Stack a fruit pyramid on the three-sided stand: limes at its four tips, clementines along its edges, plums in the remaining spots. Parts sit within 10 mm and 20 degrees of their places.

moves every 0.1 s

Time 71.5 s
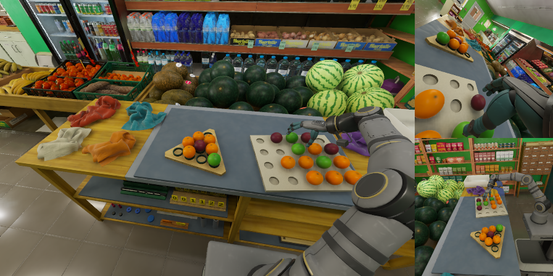C543 R594614370485598514430480568073t513497605i518582605m503582605e579567283

R533516503
R518513503
hold
hold
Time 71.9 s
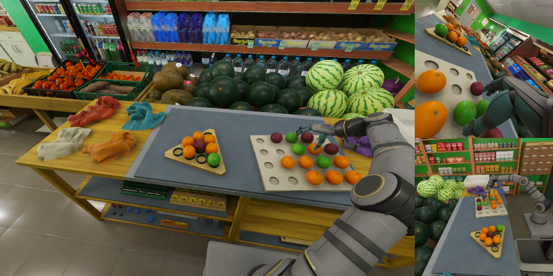C543 R602618371485598515432479570073t513497605i518582605m503582605e584573285

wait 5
R499500500
hold
hold
hold
R497518503t500502500i500497500m500497500
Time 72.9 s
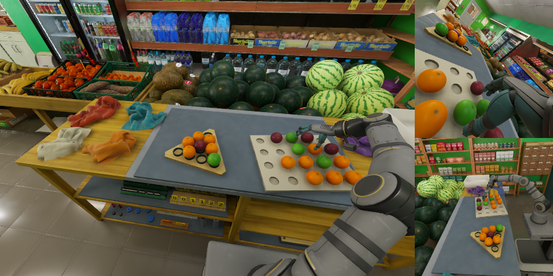C543 R603618371485598515432479570073t513497605i518582605m503582605e584573285

R494535506t500505500i500495500m500495500
R493543507i500495500
R494537506t500504500i500495500m500495500
R496524503t500504500i500495500m500495500
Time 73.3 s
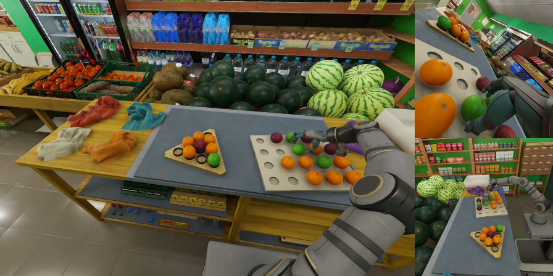C543 R601629373485598515432479570062t513502605i518577605m503577605e585575286

R498513501t500504500i500495500m500495500
Rt500504500i500495500m500495500
Rt500504500i500495500m500495500
Rt500504500i500495500m500495500
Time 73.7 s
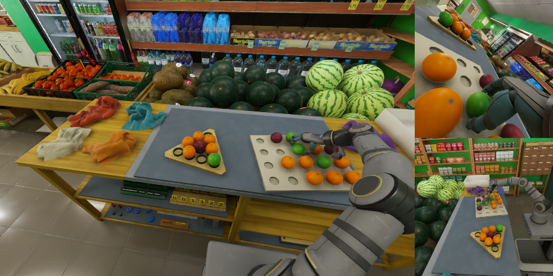C543 R600632373485598515432479570053t513505605i518571605m503571605e585575286

Rt499500500i500499500m500499500
Rt500504500i500497500
Rt500509500i499495500m500498500
Rt501512499i499493499m500496499
Rt501510499
R499495501t501511499i500491499m500495499
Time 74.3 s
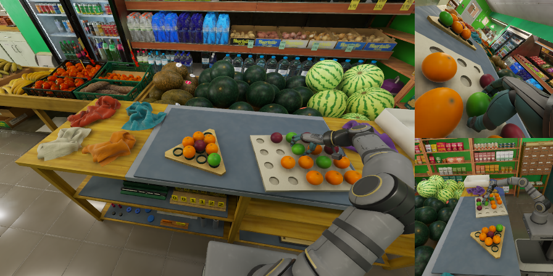C543 R600632373485598515432479570049t513508604i517569605m503569605e585575286

R498487501t500511499
R490478503i500492500
R477470506500499500500
R460466510500498500500
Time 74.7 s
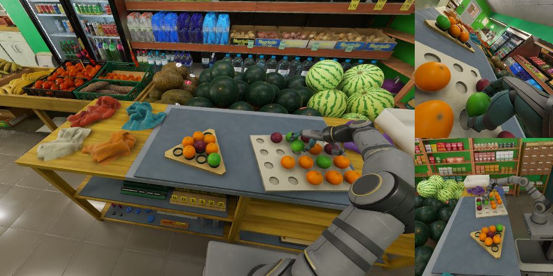C543 R597626374485598515431479570048t513508604i518568605m503569605e583573286

R445467514500496500500
R433471517500495500500
R426476519500494500500
R423481520500494500500
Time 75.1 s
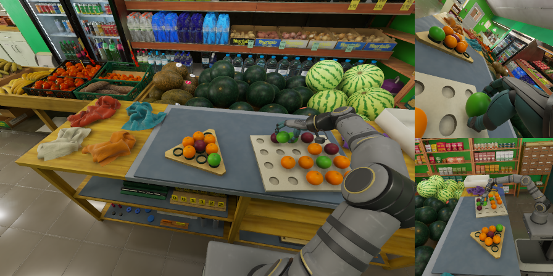C543 R581618378485598514429479567048t513508604i518568605m503569605e576567286

R422485520500494500500
R421488520500494500500
R421491520500494500500
R421494520500493501500
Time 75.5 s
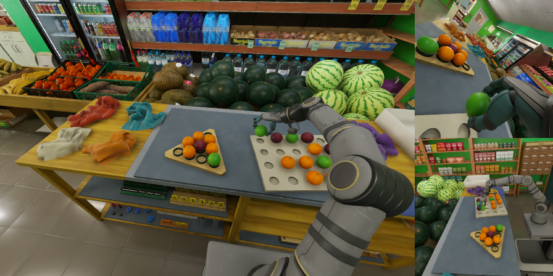C543 R554614385484598513424480562048t513508604i518568605m503569605e569564289

R420496520500493501500
R420499520500493501500
R420501520500494500500
R421505519500494500500
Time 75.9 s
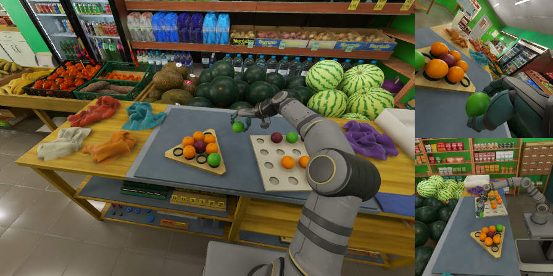C543 R530614391483598511420480556048t513508604i518568605m503569605e562566295

R421508519501494500500
R425513519501495500500
R431517517501495500500
R443523514
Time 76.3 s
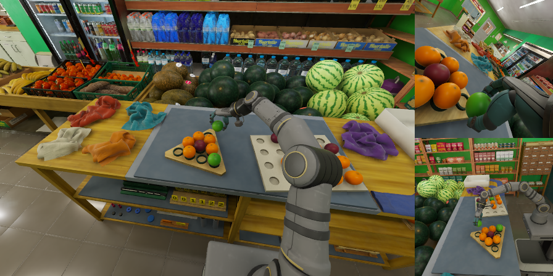C543 R508618396483598511417480551048t513508604i518568605m503569605e554571303

R458527510500497501500
R474528507
R487525504
R495518501
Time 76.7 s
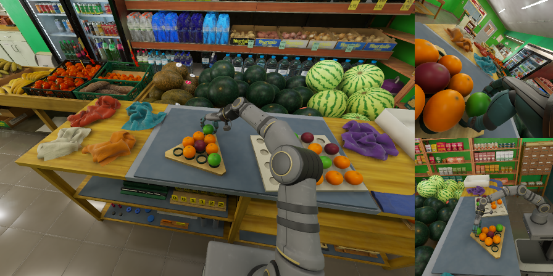C543 R499626398482598510416479550048t513508604i518568605m503569605e550576308

hold
hold
R501501500
hold
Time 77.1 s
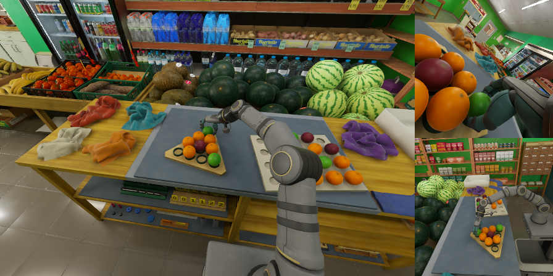C543 R499628398482598510416479550048t513508604i518568605m503569605e550577308

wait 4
R501499499
hold
hold
hold
R501500500t501508500i500495500m500497500
R501502500t500503500i500498500m500499500
Rt500499500i500501500m500501500
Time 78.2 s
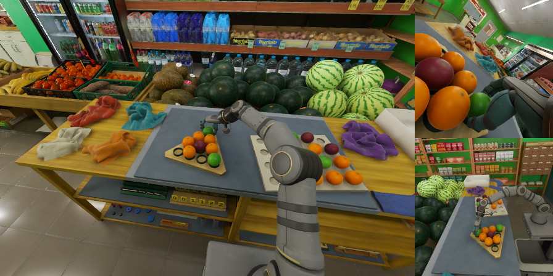C543 R499629398482598510416479550049t513507604i518569606m503569605e550577308

Rt500499500i500501500
Rt500499500i500502500m500502500
R500499499t500498500i500502500m500503500
R501494499t500495500i500506500m500506500
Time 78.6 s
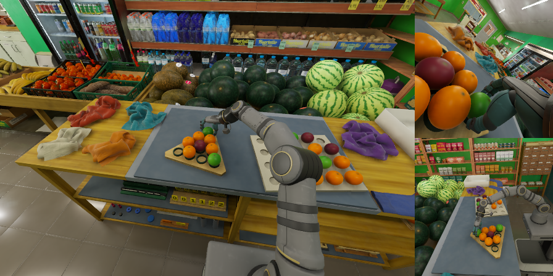C543 R499629398482598510416479550054t513505604i518572606m503572605e550577308

R504487498500501500500t500490500i500511500m500511500
R515479497500503499500t500492500
R529472496500505499500
R547471495499510499500
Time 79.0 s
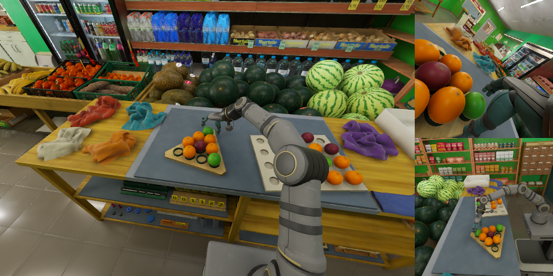C543 R504623398483598511417480552073t513496604i518582606m503582605e551574306

R562472494498515499500
R572477493497519499500
R577480493497522498500
R579484493496524498500
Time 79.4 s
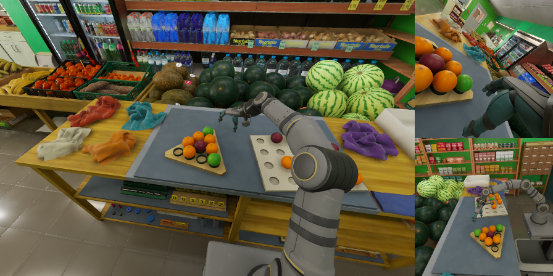C543 R524616396486598511428482568073t513496604i518582606m503582605e556567299

R580487494496526498500
R579489494496527498500
R578491494496528498500
R578493494496528498500
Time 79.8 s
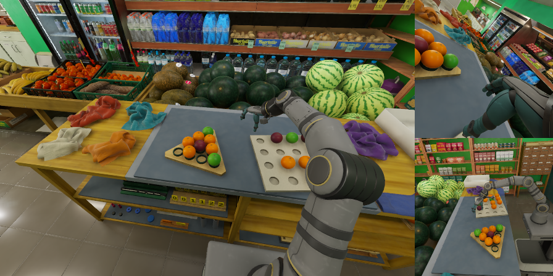C543 R548613394491599510450486585073t513496604i518582606m503582605e559562292

R578494494496528497500
R579496494496527497500
R580497494496527497500
R581500495497526498500
